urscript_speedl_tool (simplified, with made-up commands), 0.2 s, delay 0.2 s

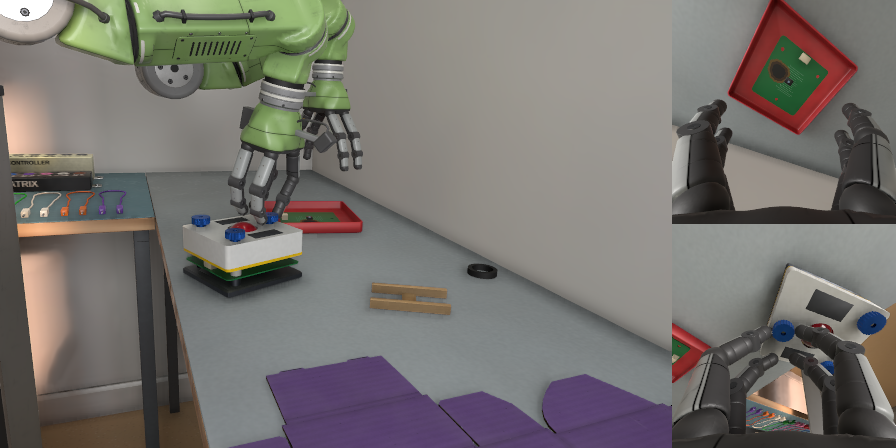R -103 178 736, -19 98 8, -41 0 -91, 25, tips 19 -21 146, 18 20 147, -18 13 147, -18 -15 146. L -16 144 1032, 0 100 0, -70 0 72, 126, tips 18 73 147, 18 -73 147, -18 -73 147, -18 73 147. Base. Camera 270, 1 26 97, 100 -4 0

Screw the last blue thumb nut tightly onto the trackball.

right: speedl(in_tool([0.006, 0.034, 0.001, -0.46, 0.00, -2.16]), a=5)
right: rq_move(204)
right: set_thumb([0.000, 0.000, 0.000])
right: set_index([0.000, 0.000, 0.000])
right: set_middle([0.000, -0.014, 0.000])
right: set_ring([0.000, 0.011, 0.000])
left: speedl(in_tool([0.000, 0.000, 0.000, 0.00, 0.00, 0.00]), a=5)
left: rq_move(0)
left: set_thumb([0.000, 0.000, 0.000])
left: set_index([0.000, 0.000, 0.000])
left: set_middle([0.000, 0.000, 0.000])
left: set_ring([0.000, 0.000, 0.000])
set_base([0.000, 0.000, 0.00])
